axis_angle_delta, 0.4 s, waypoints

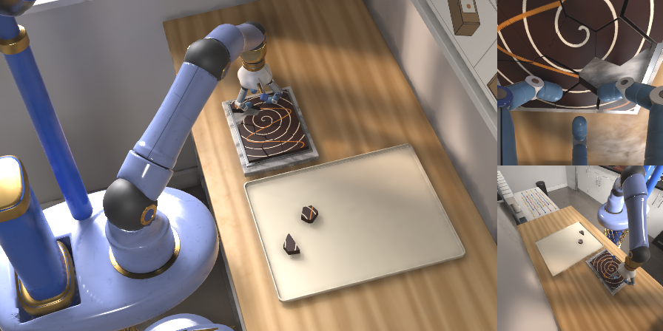R 448 442 877, 1 8 -100, -86 51 4, 43, tips 0 -30 132, 26 15 132, -26 14 133. Base. Camera 118 -1040 2428, 12 63 -77, 96 -28 -8

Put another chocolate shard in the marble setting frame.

position: 0.5 -5.4 2.0; rotation: -0.04 0.08 -1.00 14.7; gripper: 4.3; thumb: 0.0 0.1 0.0; index: -0.1 0.0 0.0; middle: 0.0 0.0 0.0
base: 0.0 0.0 0.0
